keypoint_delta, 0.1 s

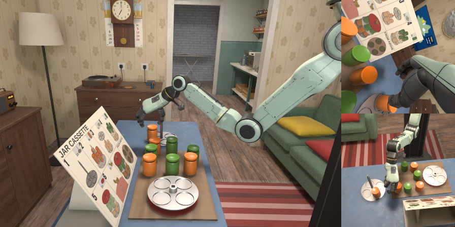R -88 406 1015, -10 89 44, -98 -1 -21, 66, tips 19 13 149, 31 99 150, 8 99 150, -13 49 79. Base. Camera 563, 1 33 94, 100 -2 0

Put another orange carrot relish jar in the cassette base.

R511497452477497508492498488t500500500i500500500m500501500r500500500 B500500500
